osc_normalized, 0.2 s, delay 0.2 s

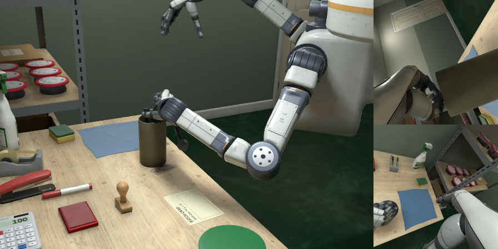R 438 63 399, 0 0 -100, 100 0 0, 96, tips 15 -12 123, 21 106 124, 4 106 125, -13 107 122, -28 104 102. L 509 165 167, 90 -26 -34, 26 96 -5, 6, tips 15 -33 124, 15 -63 125, 6 -45 63, -10 -43 56, -22 -42 51. Camera 12 1280 624, 29 -88 -38, -95 -32 2

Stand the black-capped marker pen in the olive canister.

[0.000, 0.000, 0.000, 0.000, 0.000, 0.000, -1.00, 0.000, 0.000, 0.000, 0.000, 0.000, 0.000, 0.000, 0.000, 0.000, 0.000, 0.000, 0.000, 0.000, 0.000, 0.000, 0.000, 0.001, -0.008, 0.000, 0.000, 0.000, 1.00, 0.000, 0.000, 0.000, 0.000, 0.000, 0.000, 0.000, 0.000, 0.000, 0.000, 0.000, 0.000, 0.000, 0.000, 0.000]
